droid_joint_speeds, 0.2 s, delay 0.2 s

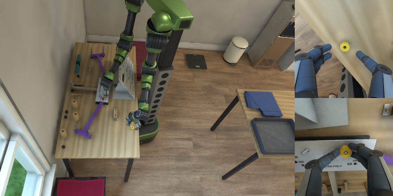R joints -50 9 66 -17 -110 -26, 334 39 862, 1 2 -100, 25 97 2, 19, tips 0 -16 143, 12 18 146, -12 21 146. L joints 68 -21 95 31 -96 55, 198 382 855, -4 4 -100, 59 -81 -5, 58, tips 0 38 145, 12 -37 147, -12 -37 147. Torso joints 831. Base. Camera 579 1161 2446, -29 -51 -81, -94 31 15

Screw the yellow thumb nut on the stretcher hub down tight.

[0.07, 0.02, -0.04, 0.33, -0.08, 0.55, 0.97, 0.000, 0.000, 0.000, 0.000, 0.000, 0.000, 0.000, 0.000, 0.000, 0.00, 0.00, 0.00, 0.00, 0.00, 0.00, 0.54, 0.000, 0.000, 0.000, 0.000, 0.000, 0.000, 0.000, 0.000, 0.000, 0.000, 0.000, 0.000, 0.00]
